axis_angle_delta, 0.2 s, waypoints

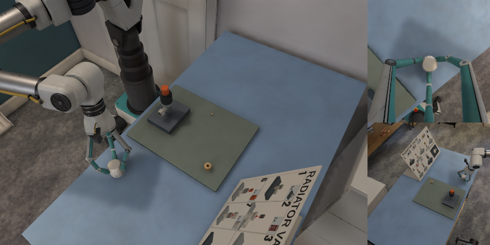R 394 -496 33, 24 -21 -95, -93 -34 -16, 38, tips 0 -23 198, 22 14 199, -23 14 199. Base. Camera 817 -674 779, -37 46 -81, 82 57 -5

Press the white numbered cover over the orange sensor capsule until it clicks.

position: 0.1 0.0 0.8; rotation: 0.08 0.07 0.99 0.2; gripper: 2.3; thumb: 0.0 2.4 -0.8; index: -3.3 -2.0 -1.5; middle: 3.4 -2.0 -1.4
base: 0.0 0.0 0.0
